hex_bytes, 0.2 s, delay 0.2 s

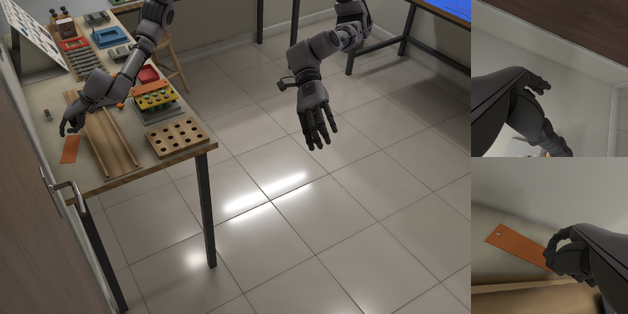R -552 944 1134, 1 100 0, -100 1 3, 0, tips 33 78 95, 26 110 121, 5 40 64, -11 38 59, -27 36 54. L 192 699 805, 39 78 -49, 32 39 86, 96, tips 15 12 123, 26 -105 124, 5 -106 125, -16 -106 122, -40 -102 103. Base. Camera 1778, -1 69 73, 100 2 0

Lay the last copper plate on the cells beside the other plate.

87384C7FB7ED7FC800FFF800800800800800800800800800800800800800800800800800800800800800000800800800800800800800800800800800800800800800800800800
